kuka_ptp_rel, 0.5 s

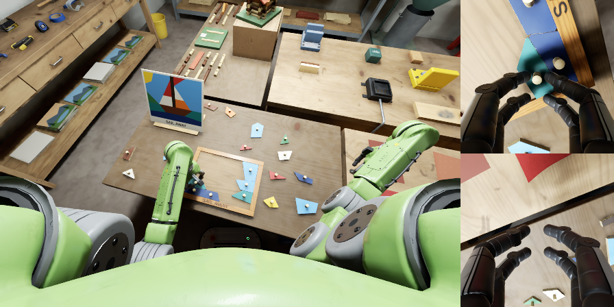R joints 49 -3 58 51 130 135 -63, 382 -538 111, 0 0 -100, -81 58 0, 17, tips 18 -17 146, 18 17 147, -18 17 146, -18 -17 146. L joints -6 -44 62 80 42 -122 3, 359 169 34, 0 0 -100, -71 71 0, 18, tips 18 17 147, 18 -17 147, -18 -17 147, -18 17 147. Torso joints 820. Base. Head 0 62. Camera 96 -1 788, 47 0 -88, 0 -100 0

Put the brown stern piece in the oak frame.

L: PTP_REL {A1 3.94, A2 -0.81, A3 4.89, A4 0.05, A5 3.97, A6 -6.55, A7 -0.68}
L: GRIP(17.9)
